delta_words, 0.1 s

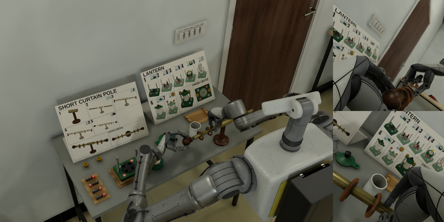R 253 1307 1277, 0 100 0, -54 0 84, 4, tips 16 36 134, 17 64 135, 7 49 68, -11 46 60. L 108 1312 1188, 97 21 15, 8 31 -95, 33, tips 14 -23 134, 26 -72 135, 8 -73 135, -11 -46 60. Base. Camera 1441, 1 68 73, 100 -1 0

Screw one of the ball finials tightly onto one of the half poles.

R right 1 away 1 tipaway 0 close 4t504532486i505469485m500500501r500500500 L right 4 away 2 close 15t501482496i498509497m499509497r500501501 B500500500
